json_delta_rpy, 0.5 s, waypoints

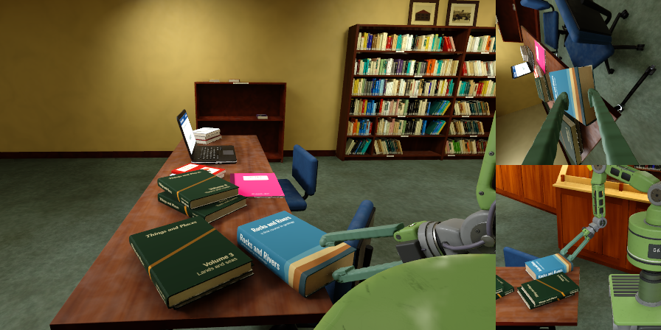R -34 -559 73, 43 -69 -58, -31 50 -81, 55. Camera 208 0 468, -6 -95 -30, -100 6 1

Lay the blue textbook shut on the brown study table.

{"arm": {"position": {"x": 8.7, "y": -13.3, "z": 0.4}, "rotation": {"roll": 0.0, "pitch": 0.1, "yaw": 0.4}}}
